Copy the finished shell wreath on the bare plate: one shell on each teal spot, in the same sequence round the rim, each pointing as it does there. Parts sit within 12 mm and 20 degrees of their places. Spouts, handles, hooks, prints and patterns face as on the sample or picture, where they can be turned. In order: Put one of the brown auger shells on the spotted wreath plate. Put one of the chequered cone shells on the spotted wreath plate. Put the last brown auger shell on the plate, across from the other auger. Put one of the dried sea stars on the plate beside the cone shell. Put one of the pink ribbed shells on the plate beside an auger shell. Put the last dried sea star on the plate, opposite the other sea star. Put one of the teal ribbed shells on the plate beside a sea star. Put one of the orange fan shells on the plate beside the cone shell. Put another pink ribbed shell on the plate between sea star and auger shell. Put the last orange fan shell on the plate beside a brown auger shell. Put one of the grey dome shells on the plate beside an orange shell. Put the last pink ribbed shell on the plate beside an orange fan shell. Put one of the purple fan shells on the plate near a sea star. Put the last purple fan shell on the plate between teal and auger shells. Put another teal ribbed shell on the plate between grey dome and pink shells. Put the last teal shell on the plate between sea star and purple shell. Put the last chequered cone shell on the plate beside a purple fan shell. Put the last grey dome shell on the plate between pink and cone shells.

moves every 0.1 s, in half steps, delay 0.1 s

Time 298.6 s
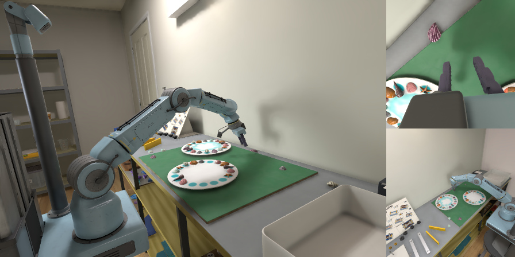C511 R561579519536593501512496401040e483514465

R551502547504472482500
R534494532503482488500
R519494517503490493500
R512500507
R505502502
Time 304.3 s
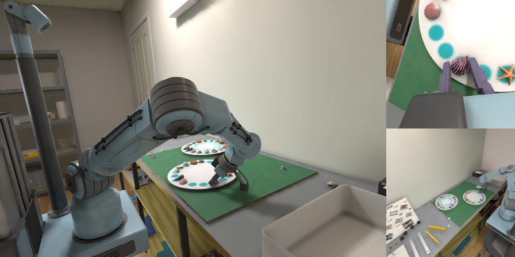C511 R509587430444577532550500587032e491509358

hold
hold
hold
hold
R499484502
R498468505
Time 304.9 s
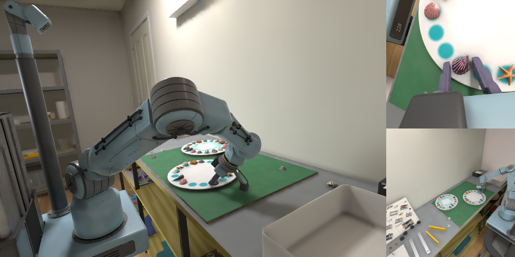C511 R509587430444577532550500587038e491509358

R485466520497500497500
R470472537496500494504
R453480562494500489500
R439486578493502486500
R429488591491502485500
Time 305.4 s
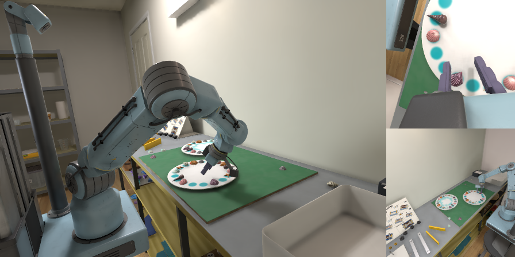C511 R501579440449581529550500587042e488501363

R428490593490502483500
R426492598490500483500
R425492596492500483500
R428494593492502483500
R426496594490502483500
